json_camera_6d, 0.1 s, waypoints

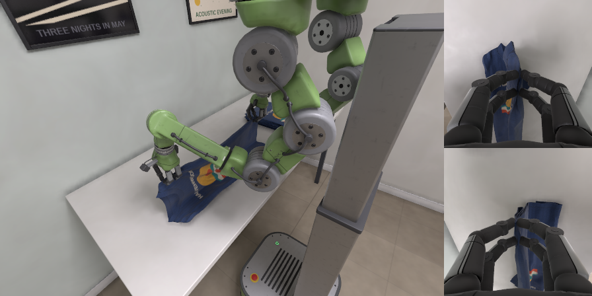R 181 -163 1131, -12 71 70, 74 53 -41, 0, tips 19 -9 143, 18 5 142, -18 8 143, -18 -8 143. L -199 109 753, -12 71 70, -74 -53 41, 0, tips 19 10 144, 18 -6 142, -18 -8 143, -18 8 144. Base. Camera 694, -8 -82 -57
{"right": {"position": [0.181, -0.163, 1.131], "rotation": [0.659, -0.470, 0.588, 0.743, 0.529, -0.410], "gripper": 0.000, "thumb": [0.019, -0.009, 0.143], "index": [0.018, 0.005, 0.142], "middle": [-0.018, 0.008, 0.143], "ring": [-0.018, -0.008, 0.143]}, "left": {"position": [-0.199, 0.109, 0.753], "rotation": [-0.657, 0.472, -0.588, -0.745, -0.529, 0.407], "gripper": 0.000, "thumb": [0.019, 0.010, 0.144], "index": [0.018, -0.006, 0.142], "middle": [-0.018, -0.008, 0.143], "ring": [-0.018, 0.008, 0.144]}, "base": [0.000, 0.000, 0.000]}

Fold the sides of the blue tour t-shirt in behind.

{"right": {"position": [0.189, -0.169, 1.117], "rotation": [0.658, -0.468, 0.590, 0.743, 0.530, -0.409], "gripper": 0.000, "thumb": [0.019, 0.018, 0.126], "index": [0.018, -0.029, 0.116], "middle": [-0.018, -0.030, 0.115], "ring": [-0.018, 0.029, 0.116]}, "left": {"position": [-0.186, 0.100, 0.731], "rotation": [-0.657, 0.468, -0.591, -0.739, -0.556, 0.382], "gripper": 0.000, "thumb": [0.019, -0.019, 0.126], "index": [0.018, 0.031, 0.115], "middle": [-0.018, 0.030, 0.116], "ring": [-0.018, -0.031, 0.115]}, "base": [0.000, 0.000, 0.001]}
